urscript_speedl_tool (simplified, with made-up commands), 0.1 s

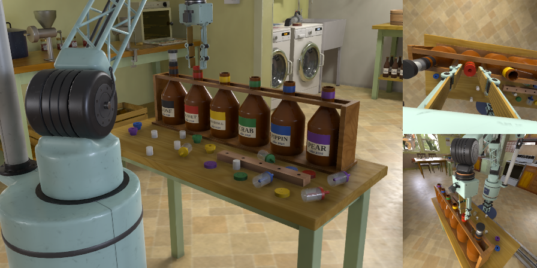R -25 285 1815, 0 100 0, 73 0 -69, 52. Camera 586, -1 32 95, 100 3 0

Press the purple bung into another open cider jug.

speedl(in_tool([-0.010, -0.009, -0.033, 0.00, 0.00, 0.00]), a=5)
rq_move(179)
